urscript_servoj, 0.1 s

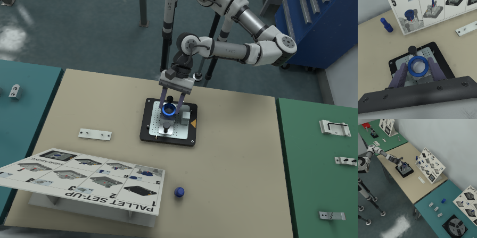R joints -56 83 85 137 130 83 -68, 704 -102 130, 65 -15 -75, -22 -98 0, 50. Torso joints 625. Base. Camera 1048 -114 777, -42 7 -90, -8 99 11
servoj([-0.9757, 1.4416, 1.4811, 2.3992, 2.2666, 1.4457, -1.1894])
rq_move(139)
set_torso([0.625])
set_base([0.000, 0.000, 0.0000])

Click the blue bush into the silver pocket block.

servoj([-0.9729, 1.4398, 1.4853, 2.3990, 2.2720, 1.4461, -1.1924])
rq_move(162)
set_base([0.000, 0.000, 0.0001])
